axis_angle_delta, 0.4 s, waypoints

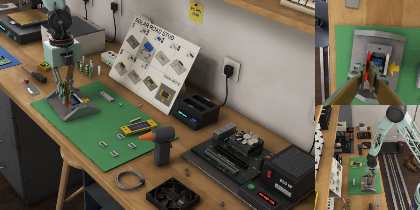R 529 -242 56, 1 0 -100, 99 -11 1, 7. Base. Camera -216 -1616 977, 57 63 -52, 76 -65 5

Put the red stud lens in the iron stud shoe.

position: 0.0 0.0 0.0; rotation: -0.37 -0.92 0.07 0.1; gripper: 1.7
